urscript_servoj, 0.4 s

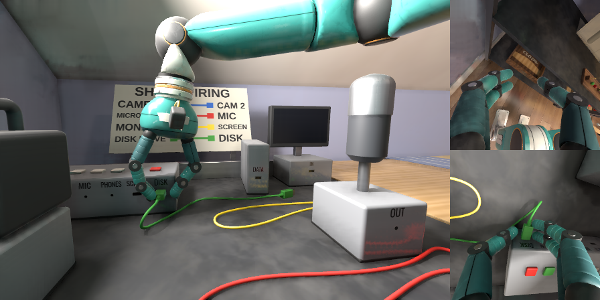R joints 120 53 -85 98 100 -74 -24, 521 -51 832, 1 14 -99, -6 99 14, 23, tips 0 -21 145, 12 19 146, -12 19 147. L joints -24 27 -16 126 -6 -24 147, 237 236 547, 68 -18 -72, 23 -87 44, 40, tips 0 29 145, 12 -28 146, -12 -28 146. Torso joints 355. Base. Camera 178 -32 938, 93 -35 -12, -35 -94 0
servoj([2.0973, 0.9332, -1.4815, 1.7119, 1.7509, -1.2945, -0.4178]) # right
rq_move(208) # right
set_thumb([0.000, -0.021, 0.145]) # right
set_index([0.012, 0.019, 0.146]) # right
set_middle([-0.012, 0.019, 0.147]) # right
servoj([-0.4161, 0.4749, -0.2786, 2.2065, -0.1096, -0.4259, 2.5702]) # left
rq_move(174) # left
set_thumb([0.000, 0.029, 0.145]) # left
set_index([0.012, -0.028, 0.146]) # left
set_middle([-0.012, -0.028, 0.146]) # left
set_torso([0.355])
set_base([0.000, 0.000, 0.0000])

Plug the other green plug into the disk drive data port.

servoj([2.1767, 0.9785, -1.4688, 1.7648, 1.8182, -1.3382, -0.3917]) # right
rq_move(189) # right
set_thumb([0.000, -0.026, 0.146]) # right
set_index([0.012, 0.025, 0.147]) # right
set_middle([-0.012, 0.025, 0.147]) # right
servoj([-0.4169, 0.4752, -0.2774, 2.2117, -0.1084, -0.4286, 2.5689]) # left
rq_move(175) # left
set_index([0.012, -0.027, 0.146]) # left
set_middle([-0.012, -0.028, 0.147]) # left
set_torso([0.354])
set_base([0.000, 0.000, -0.0003])
